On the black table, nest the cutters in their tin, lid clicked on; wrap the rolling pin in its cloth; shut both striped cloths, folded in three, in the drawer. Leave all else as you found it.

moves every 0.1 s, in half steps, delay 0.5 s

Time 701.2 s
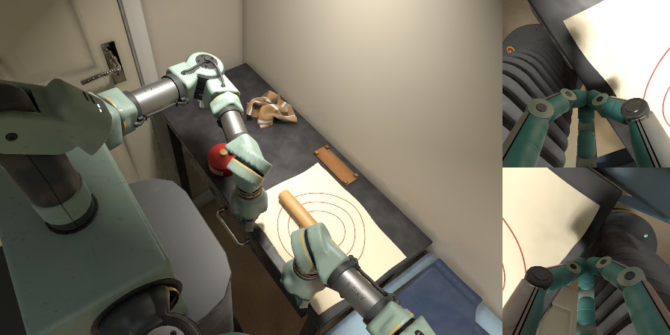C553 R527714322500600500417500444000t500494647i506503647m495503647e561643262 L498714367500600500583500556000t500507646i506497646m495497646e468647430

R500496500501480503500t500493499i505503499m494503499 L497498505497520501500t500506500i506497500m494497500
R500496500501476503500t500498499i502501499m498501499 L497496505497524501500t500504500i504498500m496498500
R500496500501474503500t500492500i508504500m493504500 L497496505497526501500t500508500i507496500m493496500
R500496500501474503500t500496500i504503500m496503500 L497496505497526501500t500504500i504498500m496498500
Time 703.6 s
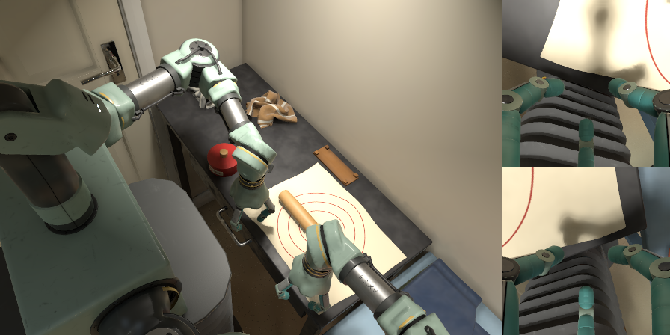C553 R529713321491600497470494405055t500464646i531517646m469518646e561637262 L497713371493600493600506493055t500536647i531482646m469482646e465641434

R500498500499474504500t500495500i505503500m495503500 L497498505496526502500t500505500i505497500m495497500
R501496498499474504500 L497498505497524501500
R501496498501476503500t500495500i505502500m495502500 L497496505497524501500t500505500i504498500m496498500
R499496497501478503500i503502500m497502500 L497496505497522501500i503498500m497498500
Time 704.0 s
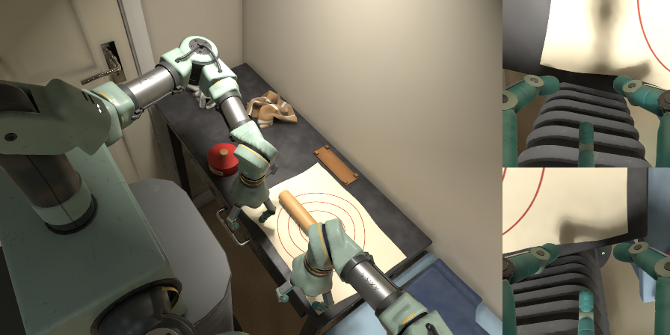C553 R529713321490599495483494402066t500459646i536520646m465520646e562636262 L497713372492599493598506479066t500541647i535480646m465480646e465639434

R498498499499482502500t500497500i503502500m497502500 L497496505497518501500t500503500m497498500
R497498501499486502500 L498498503499514502500m498499500
hold
L497498501
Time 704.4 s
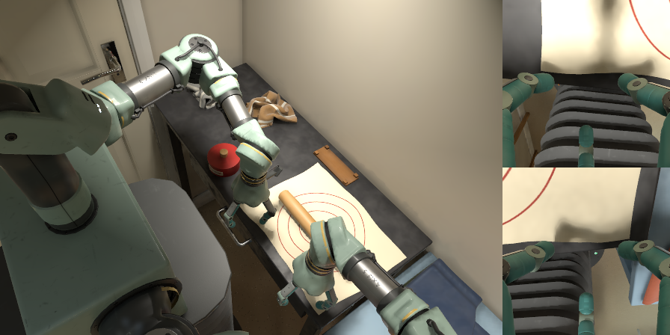C553 R529713321489599494496493400077t500454646i540523646m460523646e562635263 L497713373490599492594507466077t500546647i540477646m460477646e465638434

L497498501500502500500
R498496499
hold
hold
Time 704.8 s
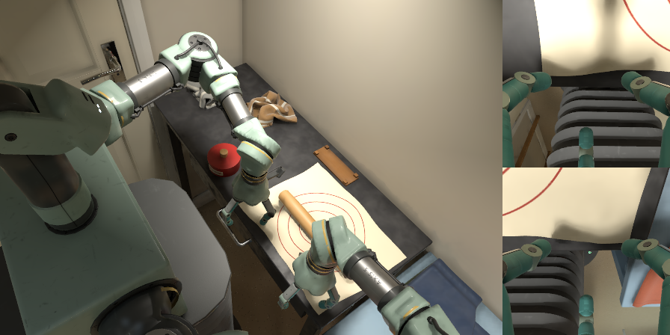C553 R529713321488599492506493400084t500450646i543525646m457525646e562634264 L497713374488599492590507458083t500550647i542475646m457475646e465637434

R500500500 L498500499
R500504500 L498504499
R502510501 L500510500
R502516501 L502516501
R501520503 L503518502
R501520503 L503520502
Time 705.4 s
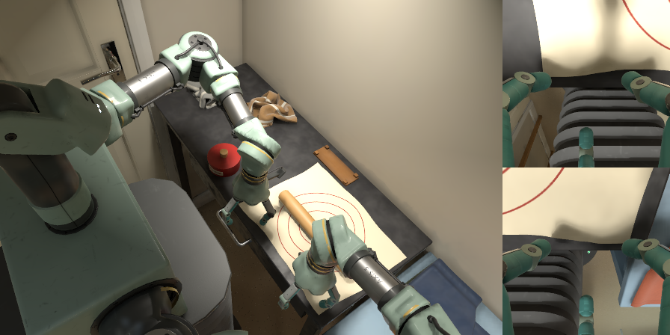C553 R529713321488599492507493401084t500450646i543525646m457525646e562633264 L497713374488599492590507456083t500550647i543475646m457475646e465636434

R501518503 L502518501
R500516500 L500516500
R500512500 L498512499
R498510499 L498508499
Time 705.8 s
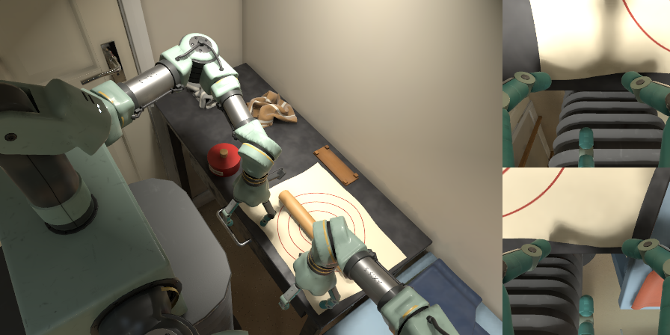C553 R530715321488599492507493400084t500450646i543525646m457525646e562634264 L497715374488599492590507456083t500550647i543475646m457475646e465637434

R497506501 L497506501
R497504501 L497504501
Li501500501
hold
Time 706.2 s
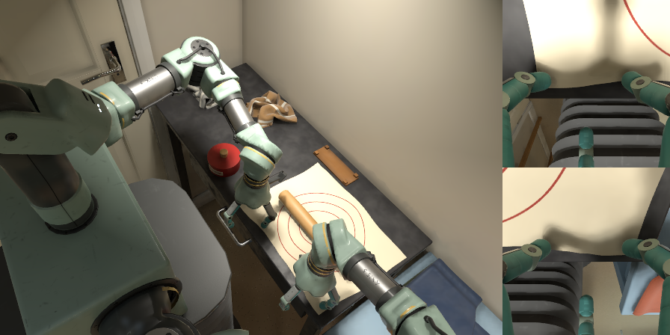C553 R530718322488599492507493401084t500450646i543525646m457525646e562636265 L498718374488599492590507456083t500550647i543475646m457475646e466639434

Ri500499501
Rt500499500 Li502500501
hold
hold
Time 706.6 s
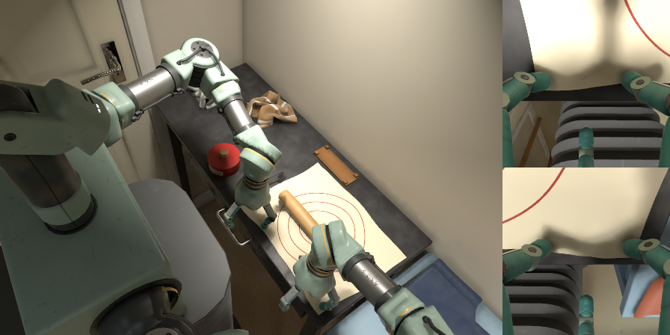C553 R530719322488599492507493400084t500451646i543526646m457525646e562637265 L498719374488599492590507456083t500550647i542475646m457475646e466640434

R497504501t500503500i496497500m504498500 L500504500t500497500i497502500m504502500
R499506502t500510500i488492499m512493499 L500506500t500491499i489507499m511506499
Rt500519497i476486495m524486495 L501506498t500482497i478513495m522513495
R499506502t500529493i466480488m533481488 L501506498t500473493i468519489m531518489
R498506499i476486491m524486491 L500506500t500477495i477514492m523513492
R499504502t500514497i489494497m510494497 L500504500t500488498i490506498m510506498
Rt500498502i504502504m496502504 L501500498t500502502i504498503m496498503
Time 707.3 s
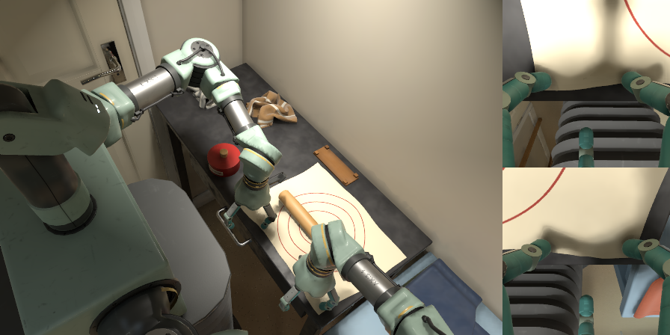C553 R530719322489599492507493401083t500451646i543526646m457525646e562637265 L498719374488599493590507456082t500549647i542475646m457475646e466640433

R497498505t500490505i513507507m487507507 L501498498t500509504i513493507m488493507
Rt500480505i523513507m477513507 L501498498t500518505i522488507m479488507
R499498504t500492504i512507505m488507505 Lt500511504i513493505m487493505
R499502504t500476504i501501502m500500501 L503502499t500515504i514491503m490494502
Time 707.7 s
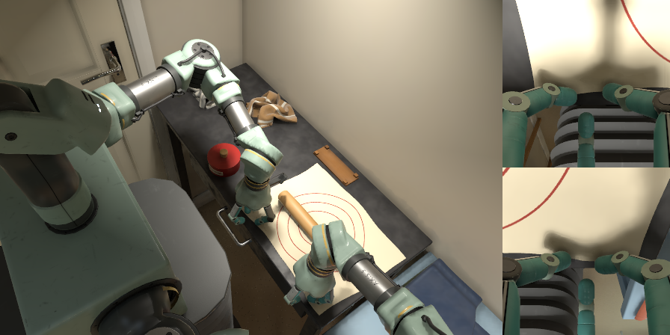C553 R531720322488599492507493400026t500474642i516509640m484509640e562638265 L498720374488599492590507456029t500528642i517490640m483490640e466641433

R501504506t500474504i485492496m519489494 L506504499i511493503m497498501
Rt500499499i463479483m541476481 Lt500514503i512492503
R501508506t500508497i468481486m533481486 L506506499t500511503i509493503m501501500
Rt500509498i486492495m514492495 Lt500511503
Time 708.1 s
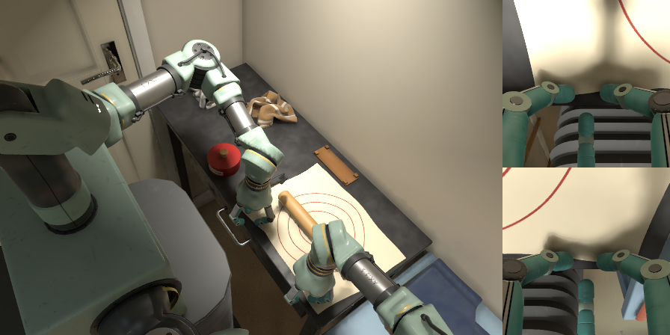C553 R531720323488599492507493400028t500476643i518511643m482511643e562638266 L499720374488599492590507456031t500525643i519489643m480489643e466641433

R499504502t500502501i509509504m491509504 L503506499t500505502i504496502m503502499
R499502502t500497503i523517506m477517506 L503506499t500498500i495502500m508505498
Rt500496503i522517505m477517505 L504506498t500491498i487507496m515509495
Rt500495503 L503506499t500488497i485509495m517509494
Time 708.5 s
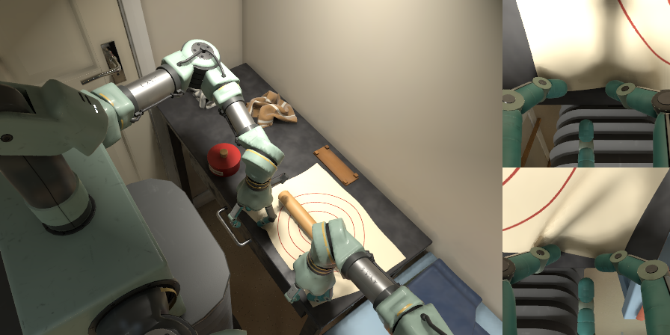C553 R531719324488599493507494400025t500461646i510506641m490505641e562638266 L499719374489599492590507456051t500532645i528485645m468481647e467641433

Rt500494503i511509502m493506501 Lt500492498i491506497m509505497
Rt500493504i510508503 Lt500510503i511494504m489494504
Rt500492504i510507503 Lt500516505m486492505
Rt500491504i510507503 Lt500518505
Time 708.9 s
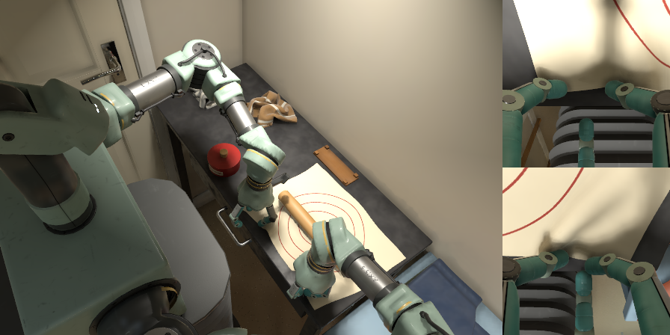C553 R531720324488599493507494400022t500471644i513505643m488505643e562638267 L500719374489599492590507456047t500531645i527484645m471484646e467641433

Rt500490503 Lt500517504i511493503
Rt500489502i509506502 Lt500516504i510493503
Rt500488502i509506502 Lt500515504i509493503
Rt500487502 Li509494503
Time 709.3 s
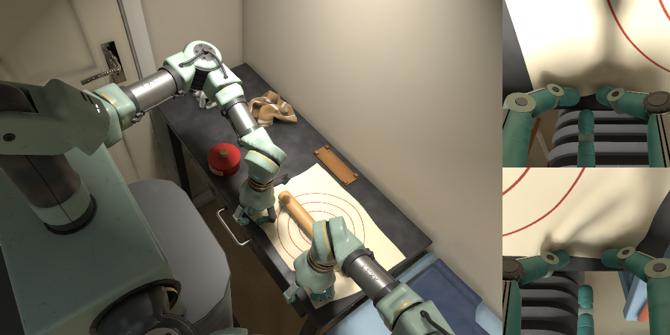C553 R531719325488599493507494400043t500472645i524514645m471516646e562638267 L500720374488599492590507456024t500521643i516491643m483490643e467641432

Ri509506502 Lt500514503i509493503
Rt500487503i509506503
Rt500487502i510506503 Li509493502
R499504502t500486502i510507503 L500506500t500514503
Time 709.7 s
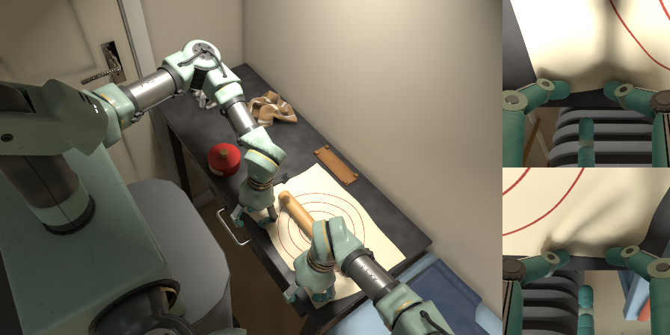C553 R531719325489599493507494400046t500471646i527516646m471516646e562638267 L500719374489599492590507456045t500530645i525486645m472484646e467641432

R499502502 L500502500i509492503
R499494502t500487502 L500494500i510492503
R498486499t500488502i509507502 L498488499t500513502
R498480499t500493501i504504501 L498480499
R497476498t500508499i491495498m506497499 L498476499t500506500i506495500m498498500
R497476501t500518496i481488494m512493496 L499476497t500500499i500500499m500500501
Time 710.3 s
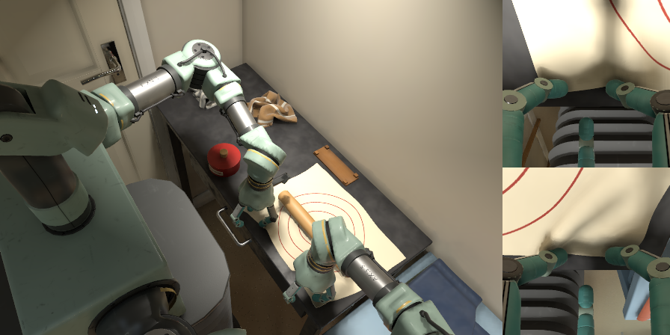C553 R531719324489599492507493400048t500468646i528515646m471516646e562638267 L500719374489599492590507456048t500532646i527485646m472484646e467640432

R496480502t500520495i479487492m516491494 L499480497t500494498i494504498m504502499
R498486503t500509497i490493496m508496497 Lt500493498i493505498m503502499
R498490506t500498501i504502502m496503502 L501492498t500497499i498502499m497498500
R498494506t500484503i519511505m481511505 L504494498i503499500m491495501
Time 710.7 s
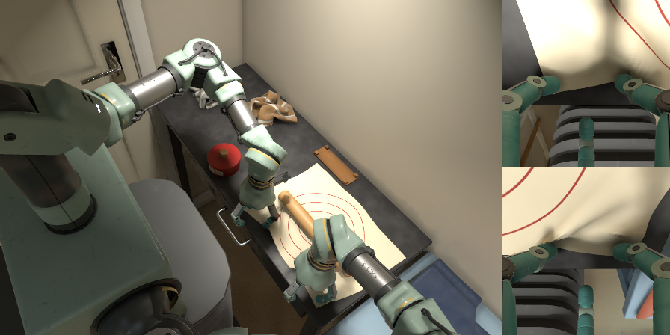C553 R531718325488599492507493400063t500456648i535521648m471516646e562637267 L501718374488599492590507456063t500544649i535479649m472484646e467640432

R498496506t500493503i512507504m488507504
R498496506t500489501i513508502m487508502 L504496498t500504500i506497500m492496500
R498496506t500498500i504503500m495502500 L502496497t500502500i503499500m496498500
R498496506t500490500i510506500m490506500 L502496497t500506500i506497500m495497500
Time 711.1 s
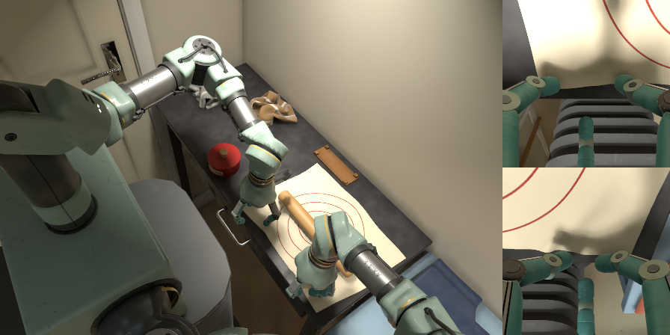C553 R531715325488599492507493400026t500475644i516510642m484509642e562635267 L501715374488599492590507456059t500542647i533479647m473484646e468638432

R498496506t500498500i503502500m497502500 L502496497t500503500i503499500m497498500
R499496504t500490500i509505500m491505500 L504496498t500506500i505497500m495497500
R499498504t500497500i503501500m497501500 Lt500503500i503499500m497498500
R499500504t500492500i507504500m493504500 L501500498t500504500i504497500m496498500
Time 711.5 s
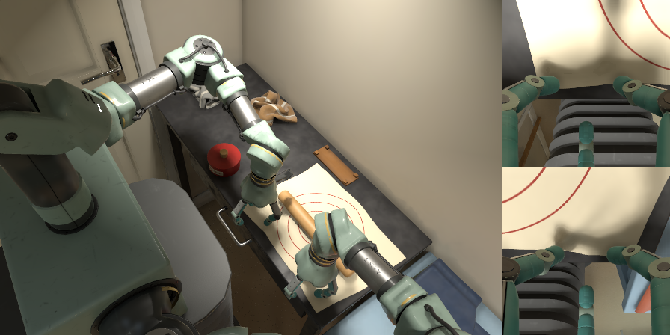C553 R531715326488599492507493401054t500464647i530517646m470517646e562635268 L502715373488599492590507456066t500541647i535479647m465480647e468637432

R498502503 L501504498t500503500i503498500m497498500
R498508503t500496500 L499508497
R497512501 L498512499
R497516501e500504507 L498514499
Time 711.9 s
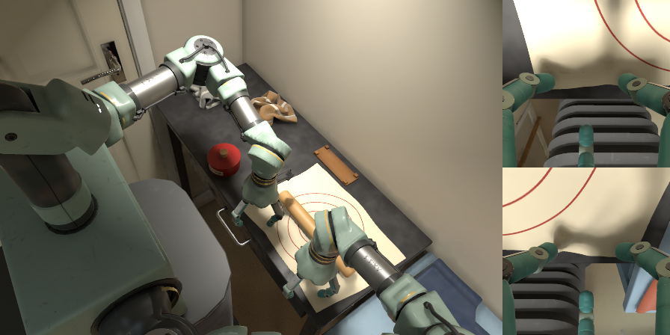C553 R531714327488599492507493400070t500457647i537522647m463522647e562634269 L502714373488599492590507456076t500546647i540477647m460477647e469637432

R497516501 L498516499
R497516501 L498516499
R498514499 L497516501
R498512499 L497514501
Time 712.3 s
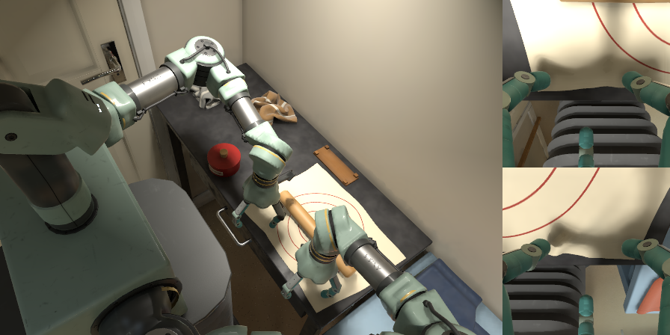C553 R531715327488599492507493400085t500449647i543525647m456525647e562635270 L503715373488599492590507456085t500551647i543475647m456475647e469638431

R498508499
L498506499
hold
hold
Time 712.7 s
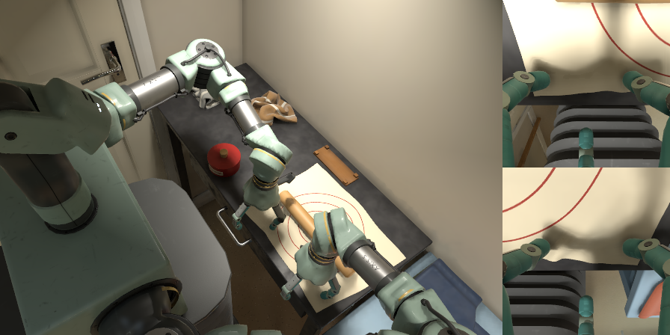C553 R531717328488599492507493400086t500449647i544525647m456525647e562636271 L503717373488599492590507456085t500551647i544475647m456475647e469639431

L497504501
Ri501499501
Li501501501
Ri500499501 Lt500499500i500502501
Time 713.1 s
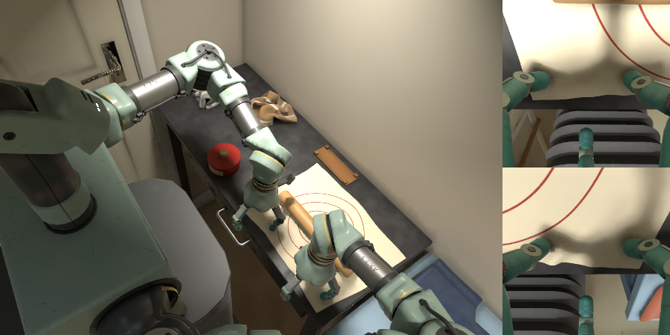C553 R532719328489599492507493400086t500449647i544526646m456525647e562636271 L503719373488599492590507456085t500551647i543474646m456475647e469640431

R497506501t500505500i494496500m506496500 L498506499t500495500i494505500m506504500
R498508503t500511499i487492499m513492499 L501506498t500489499i487508499m513508498
Rt500520497i475485495m524486495 L501508498t500481497i476515495m524514495
R498508503t500526494i471482490m529484490 L501508498t500476495i473517492m527515492
R497508501t500521496i481489494m518490494 L498508499t500481496i483510495m516509495
R497506501t500512498i493496499m507496499 L498506499t500489498i494504499m506503499
R498502503t500499501i504502503m495502503 L499504497t500499501i504498503m496498503
R498502503t500494503i511506505m490506505 L501504498t500504503i510494505m490494505
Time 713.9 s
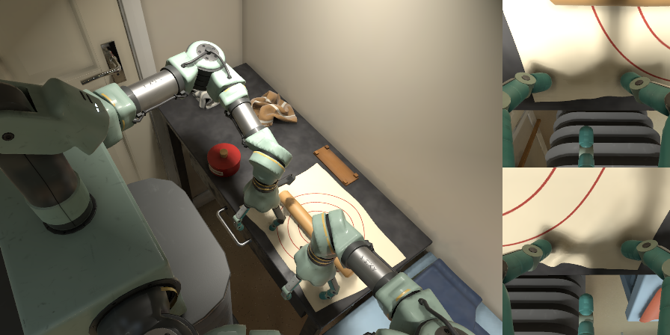C553 R532719328489599492507493400076t500452646i539524646m461522646e562636271 L504719373489599493590507456076t500547646i539476646m461478646e470640430

R498502503t500484504i519511505m481511505 L501504498t500513504i518490505m482490505
R498502506t500489504i512507504m489507504 L501504498t500509504i511494504m489494504
R500504507t500484504i514508504m490506502 L503506499t500514503i514492503m491495501
R500506507t500486504m497501501 L504508501t500511503i511494503m498499500
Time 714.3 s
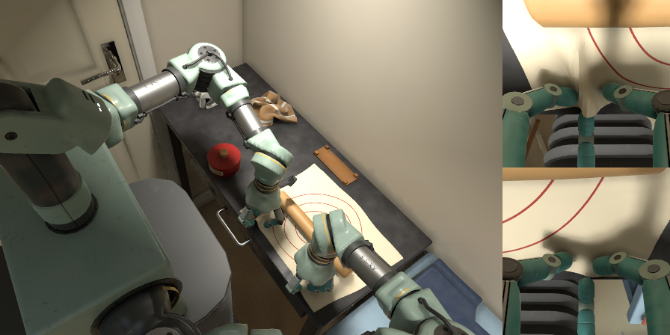C553 R532720329488599493507493400022t500476642i514508639m486508640e562637272 L505720372489599492590507456026t500527643i516491640m484491640e470641430

R500506507t500485504i513507504 L506508499t500512503i512494503
R500508507t500486504m502499500 L504510501t500506502i506498502m502501500
R500508507t500485505i512508504 L504510501t500499501i498503501m506503499
R500508507t500491504i507506504m503499500 L504510501t500492498i489508497m513507496
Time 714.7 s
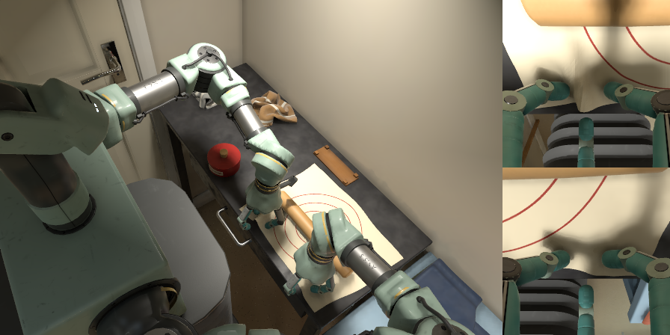C553 R531720329488599492507493400045t500471643i524514644m470517646e562637272 L505720372489599492590506456047t500530645i525485644m470483646e470641430

R500510507t500499501i497500500m506496498 L506510499t500483495i479515492m522513491
R500510507t500507498i488494496m515492495 L504510501t500477491i472518485m528516486
R498510506t500514495i481488492m521488491 L503506499t500483494i481512490m519511491
R497508505t500513496i482488492m519489492 L504500498t500492498i492505497m508504497
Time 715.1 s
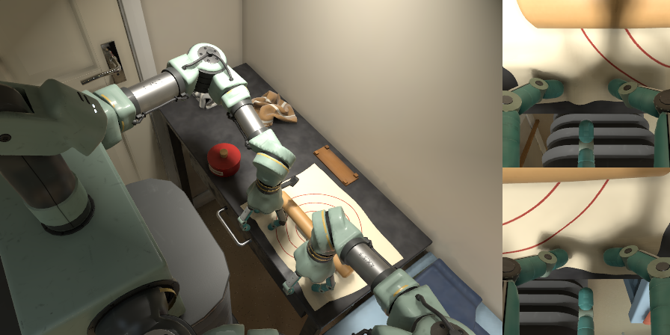C553 R532720330489599492507493400049t500470644i526514644m468518647e562637273 L506719371489599492590506456055t500535646i529481645m468481646e471641429

R496504502t500511497i486491494m514492494 Lt500501502i500499502m500499502
Rt500504501i496498501m503498501 L502498497t500509505i509493506m491494506
R497500501t500500503i503502505m496502505 Lt500515506i516489508m485490508
Rt500497503i505504505m494504505 Lt500515506i516490507m485490507
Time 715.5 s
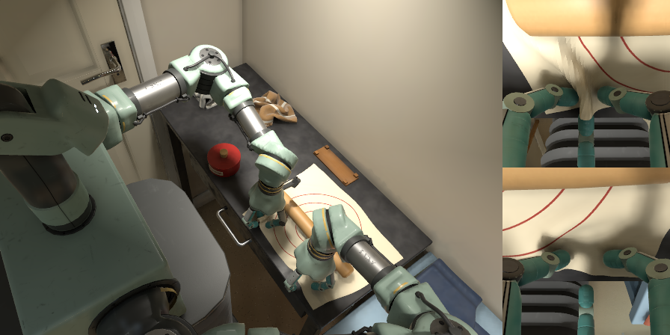C553 R532720332489599493507493400038t500474644i522514644m475514645e562637274 L507721371489599492590507456012t500518641i510494639m489494639e472641429

Rt500497503i504503504m496503504 Lt500544506i499501501m503501500
Rt500499503i502501503 Lt500532506i484510493m521512490
Rt500498503m499501502 Lt500502499i460523481m543525478
Rt500496503i502501502m499501501 Lt500488495i462522481m538522481
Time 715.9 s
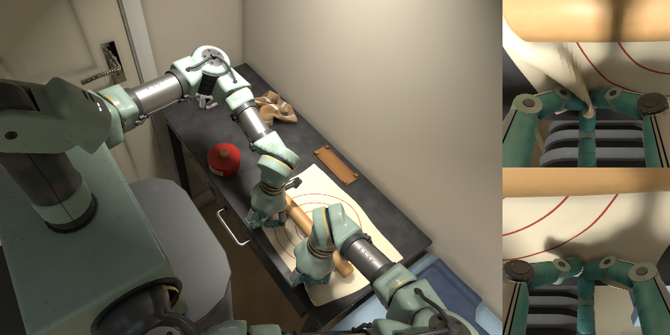C553 R532721333488599492507493400002t500487640i505502638m493504638e562638275 L508721371488599492590507456008t500515641i509496639m490495640e472641428

Rt500495503i503502502m498501501 Lt500492497i474513490m525512491
Lt500498500i478505490m522504491
Ri504502502m498501501 Lt500504502i483500493m518499493
Lt500505502i487498495m516496494
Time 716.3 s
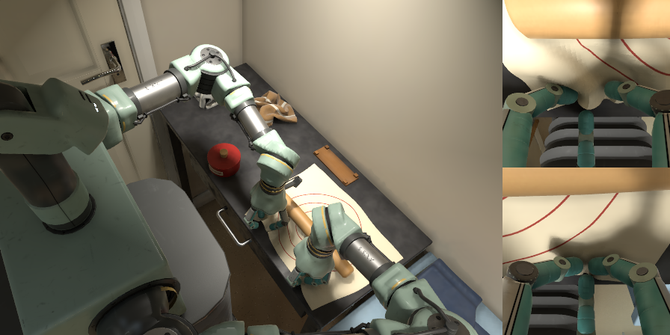C553 R532720333488599492507493400009t500488642i509506643m487508644e562638276 L508719371489599492590506456027t500534646i513493643m487492643e472641428

Rt500494503 Lt500506502i489496497m514495496
Ri504502503 Lt500507502i491495498m513494497
Rm499500501 Lt500507502i492495499m511494498
Lt500507502i493495499m511494498
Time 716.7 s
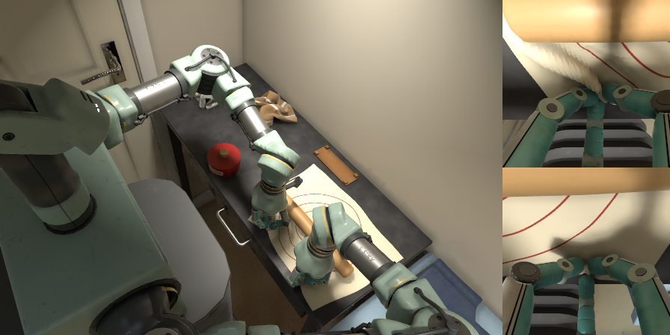C553 R532720333488599492507493400010t500489643i509506643m486509645e562638276 L508720371489599492590506456015t500527643i503508644m494510645e472641428

Lt500507502i494495499m510494498
hold
Rt500494503i505503502 Lt500505501i497498499m506499498
Rt500491503i508505503m498502500 L497510501t500501501i505493500m497495499
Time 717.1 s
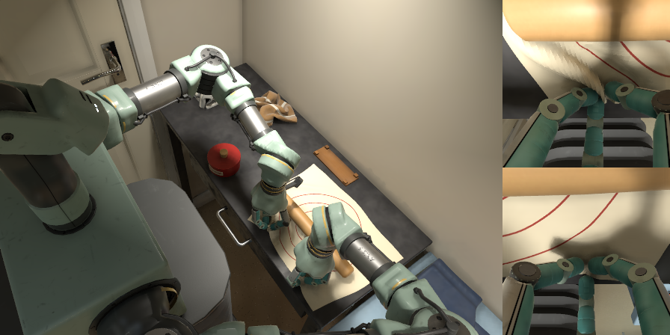C553 R532720333488599492507493400011t500488643i510506644m485509646e562638276 L508720371489599492590506456017t500531645i503507646m493508647e472641428

R500504500t500489503i510506503m496502500 Lt500494501i514488500m488489499
Rt500487503i511507503m495503500 L500508500t500492501i519486500m483486499
Rt500490504i510506503m498501500 Lt500490502i515486501m490487500
Rt500490504i510506503 L496508502t500490501i511489501
Rt500493503i504503502m502499499 L494508501t500495500i502496501m502496500
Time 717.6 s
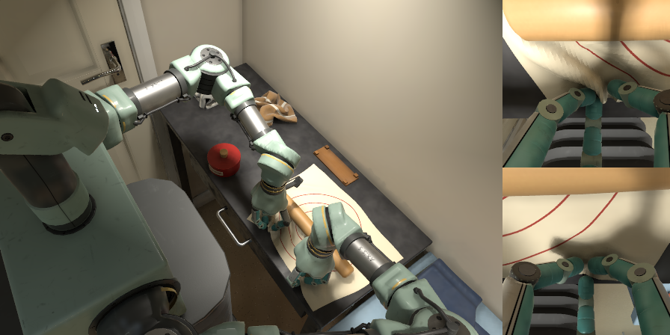C553 R532720333488599492507493400012t500488643i510505644m484509646e562638276 L508719371489599492590506456017t500534645i504505646m493506648e472641428

Rt500500501i496498499m509495496 L494508501t500497499i497502500m505501499
Rt500507498i486492494m518490491 L496506502t500490495i484510493m517509492
R500504500t500515492i477487485m526485483 L497506501t500480490i474515485m526515483
R500504500t500517491i478487484m523487484 Lt500477488i472516480m528516479
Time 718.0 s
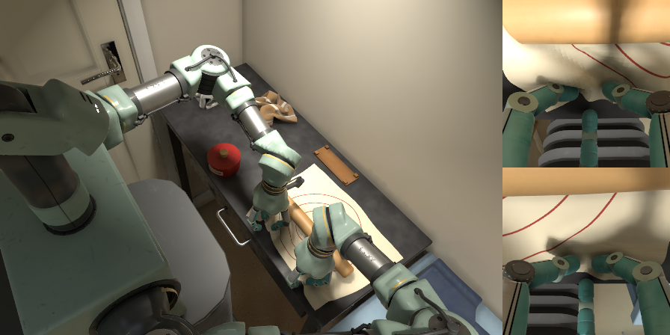C553 R532720333488599492507493400021t500484643i513508644m480512646e562638276 L509719370490599491590505456031t500526647i519490646m480491647e472641428

Rt500510495i485493490m514493491 Lt500486493i483510489m517510488
Rt500505499i490496495m509496496 Lt500491496i488507493m513507493
Rt500507497i488495493m511495494 Lt500496499i494503498m507503498
Rt500507497i488495493m511495494 Lt500499500i498500500m502501500
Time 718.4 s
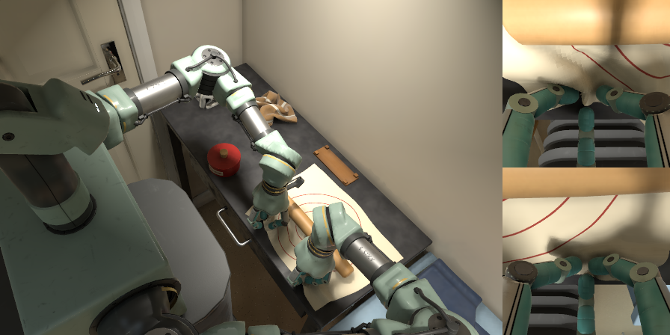C553 R532720333488599492507493400003t500489642i506504641m492505641e562638276 L509720371489599492590507456012t500517644i511494643m490494643e473641428

Rt500511494i484492489m515492490 Lt500496499i496502498m505502498
Lt500493497i492504496m509504495
Rt500514492i480490485m519490486 Lt500494498i492504496m508504496
Rt500515491i478489483m520489484 Lt500492497i490505495m510505494
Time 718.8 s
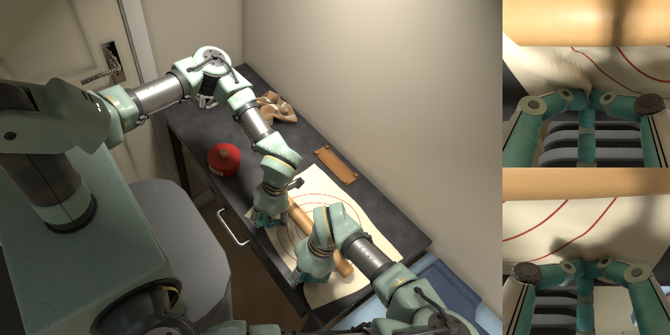C553 R532721333488599492507493400000t500492641i505501641m494503640e562638276 L509720371488599492590507456000t500513642i506497641m495498641e473641427

R500502500 Lt500491496i489506494m511506493
Rt500515491m521489484 Lt500488494i486508491m515508490
Lt500485492i483509487m518510487
Rt500516490 Lt500483490i480511484m521512484
Ri477488482 Lt500481488i477512482m523513481
Lt500481488
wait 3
R500500500 L498498499
R500498500 L498494499
R502494501 L499490502
R502488501 L502486501t500483490i480511484m521512483
R502482501 L501482503t500489494i486507491m514508490
R502478501t500514491i479490484m519490485 L502478501t500494498i492504496m508505496
R502476501t500509496i485493491m513494492 L501476503
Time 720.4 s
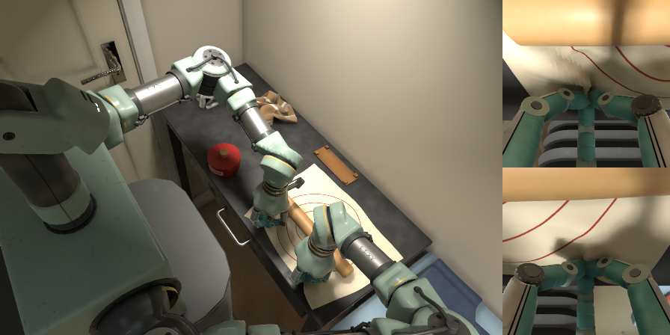C553 R532720333488599492507493400000t500493642i505502642m494502641e562638276 L509720371488599492590507456000t500511643i506498642m496497642e473641427

R501476503t500504499i492497496m506497497 L502476501t500493497m509505495
R501478503 L501478503t500492496i491504495
R501480503t500506497i491496495m508496496 L502480501m510506494
R501484503t500509495i487494492m511494493 L501484503
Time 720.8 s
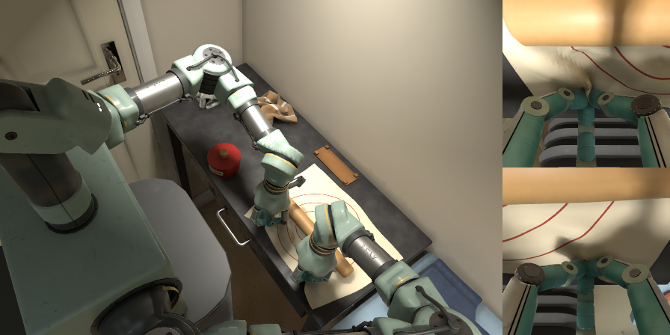C553 R533719333488599492507493400000t500493642i505501642m495502642e562637276 L510718371488599492590507456000t500512644i506498642m495497643e473640427

R500486500t500498503i503502504m496503504 L500486500
Rt500499503i501501503m498502504
Rt500501502i500501502m499501503
Rt500504500i497499500m502499501
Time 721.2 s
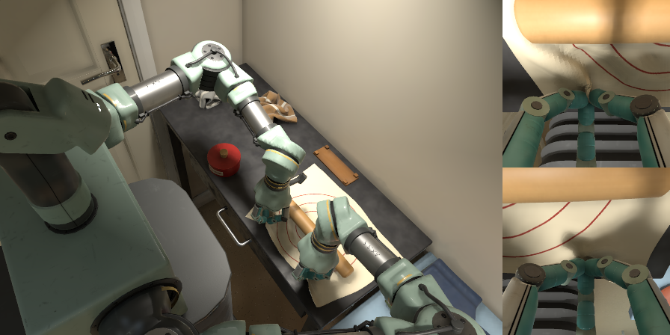C553 R533716334488599492507493400000t500492644i505502643m494503642e562635276 L510715371488599492590507456000t500512645i506497643m495497643e473638428

Rt500505500i496498500m504498500 L497498501t500491496
Rm505497500
Rt500511494i487492491m514492491 Li490505495
Rt500521487i474485480m526485480
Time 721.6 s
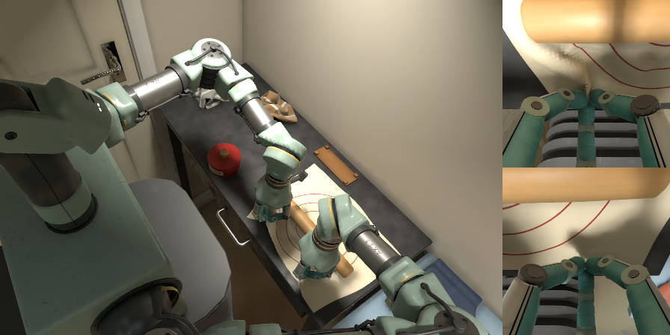C553 R534714334488599492507493400003t500490646i507504646m492505646e562634276 L510714372488599492590507456000t500512645i506497643m495497644e473636428

R497498501t500528480i467481469m533481469 Li490505494
Rt500527481i468481471m532482471 Lm511506493
R496498502 L497498501
Rm531482471
